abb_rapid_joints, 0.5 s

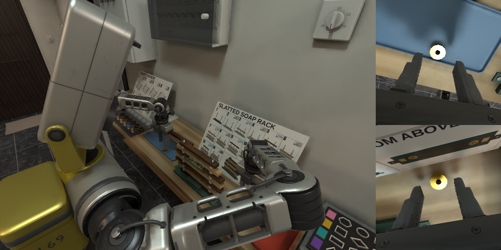R joints 105 33 -123 85 -74 67 -136, 506 -197 825, 1 0 -100, 1 -100 0, 44. L joints 93 59 -98 108 -91 84 -127, 426 266 846, 0 0 -100, 9 -100 0, 44. Torso joints 326. Base. Camera 22 -416 1425, 55 66 -52, 76 -65 -1
T_ROB_R: MoveAbsJ [105.5,33.5,-123.0,85.3,-74.3,67.3,-135.7], vmax, fine, tool0;
T_ROB_R: g_MoveTo 44.3;
T_ROB_L: MoveAbsJ [92.5,59.1,-97.8,107.6,-90.5,83.9,-126.6], vmax, fine, tool0;
T_ROB_L: g_MoveTo 44.1;
Set_torso [326.2];
Set_base [0.0,0.0,0.0];

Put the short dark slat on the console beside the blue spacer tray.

T_ROB_R: MoveAbsJ [107.4,34.0,-121.9,85.7,-73.2,69.9,-136.0], vmax, fine, tool0;
T_ROB_L: MoveAbsJ [104.1,48.7,-90.8,106.3,-78.1,96.6,-84.4], vmax, fine, tool0;
Set_torso [330.3];
Set_base [0.1,0.0,0.0];
